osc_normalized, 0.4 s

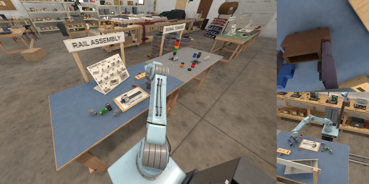R 549 -433 911, 0 1 -100, 51 86 0, 62. Base. Camera 5 132 1523, 58 -46 -67, -62 -78 0

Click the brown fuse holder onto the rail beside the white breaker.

[0.000, 0.000, 0.000, 0.000, 0.000, 0.000, 0.45, 0.000, 0.000, 0.000]
